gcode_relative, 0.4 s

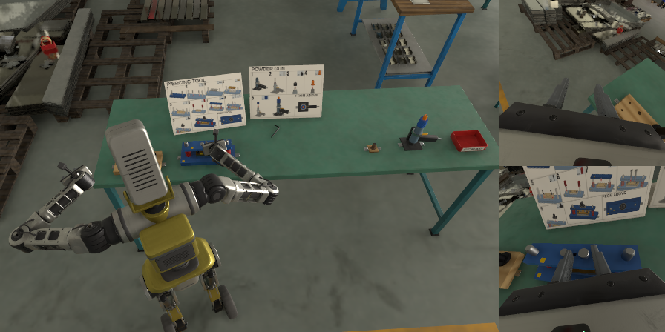R 464 -377 136, 84 -14 -53, -16 -99 0, 34. L 483 278 246, 79 32 -53, 38 -92 0, 48. Base. Camera -721 5 1518, 55 -28 -79, -46 -89 -1

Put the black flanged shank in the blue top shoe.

T1 G91 G1 X-11.7 Y1.0 Z32.6 A0.0 B0.0 C0.0 S53.9
